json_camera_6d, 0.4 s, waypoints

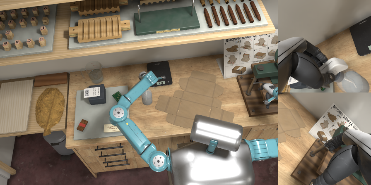R 693 28 1520, 8 53 84, -9 -84 54, 96, tips 15 -12 123, 21 106 124, 4 106 125. L 40 -54 1728, 8 54 84, 47 72 -51, 18, tips 16 -31 124, 21 -64 125, 4 -64 125. Base. Camera 1676, -8 -53 -84
{"right": {"position": [0.693, 0.028, 1.520], "rotation": [-0.992, 0.121, 0.021, -0.091, -0.840, 0.536], "gripper": 0.096, "thumb": [0.015, -0.012, 0.123], "index": [0.021, 0.106, 0.124], "middle": [0.004, 0.106, 0.125]}, "left": {"position": [0.040, -0.054, 1.728], "rotation": [0.878, -0.436, 0.199, 0.473, 0.721, -0.507], "gripper": 0.018, "thumb": [0.016, -0.031, 0.124], "index": [0.021, -0.064, 0.125], "middle": [0.004, -0.064, 0.125]}, "base": [0.000, 0.000, 0.000]}

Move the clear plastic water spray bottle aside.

{"right": {"position": [0.694, 0.028, 1.520], "rotation": [-0.993, 0.120, 0.020, -0.091, -0.839, 0.536], "gripper": 0.096, "thumb": [0.015, -0.012, 0.123], "index": [0.021, 0.106, 0.124], "middle": [0.004, 0.106, 0.125]}, "left": {"position": [0.012, -0.120, 1.771], "rotation": [0.936, -0.329, 0.125, 0.344, 0.781, -0.522], "gripper": 0.004, "thumb": [0.018, -0.055, 0.114], "index": [0.020, -0.046, 0.119], "middle": [0.004, -0.055, 0.121]}, "base": [0.000, 0.001, 0.000]}
